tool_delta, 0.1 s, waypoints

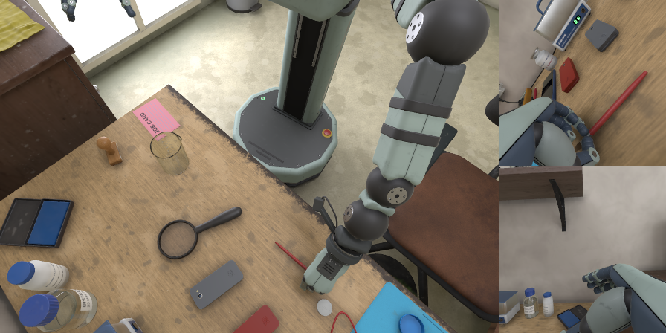R -270 337 480, 19 51 -84, -88 -29 -37, 81, tips 13 -10 103, 18 89 104, 3 90 105, -11 90 102. L 132 650 58, 5 100 -4, 64 0 77, 0, tips 15 -30 90, 16 -45 91, 5 -36 59, -8 -34 52. Camera 652, 0 90 44, 100 0 0

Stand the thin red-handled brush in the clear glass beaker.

R500500500500500500500 L498500466500500500501t501497499i500503498m500500497r500500497
